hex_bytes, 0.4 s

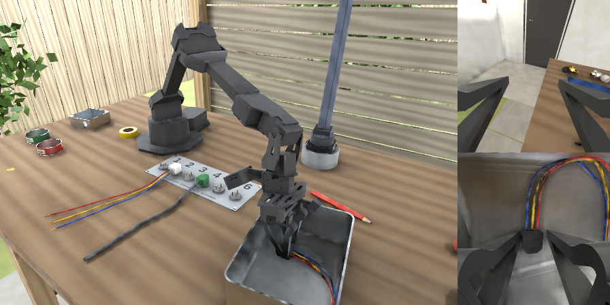R 96 401 407, 2 96 -29, -46 -25 -85, 35. L 691 252 267, -35 28 -89, -94 -4 35, 66. Camera 1273, -1 46 89, 100 1 0

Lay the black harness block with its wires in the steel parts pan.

83A89A53177891881D0A5800800800800800800000
